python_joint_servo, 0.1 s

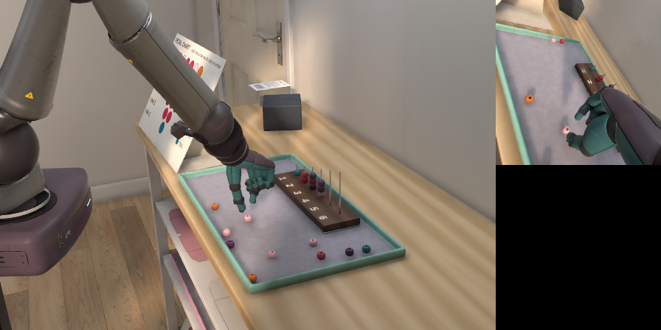R joints 20 36 40 120 50 8 -99, 445 188 52, 0 1 -100, 51 86 1, 12, tips 15 27 125, 15 66 126, 6 43 74, -10 40 66, -21 39 60. Torso joints 689. Camera 521 -921 598, -6 92 -39, 100 4 -5
arm.servo_j([0.352, 0.625, 0.692, 2.102, 0.877, 0.137, -1.727])
arm.gripper.move(0.012)
arm.move_thumb(0.015, 0.027, 0.125)
arm.move_index(0.015, 0.066, 0.126)
arm.move_middle(0.006, 0.043, 0.074)
arm.move_ring(-0.010, 0.040, 0.066)
arm.move_little(-0.021, 0.039, 0.060)
torso.move(0.689)

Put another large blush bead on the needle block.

arm.servo_j([0.364, 0.659, 0.709, 2.101, 0.874, 0.109, -1.745])
arm.gripper.move(0.013)
arm.move_thumb(0.015, 0.028, 0.124)
arm.move_index(0.015, 0.066, 0.125)
arm.move_little(-0.021, 0.039, 0.059)
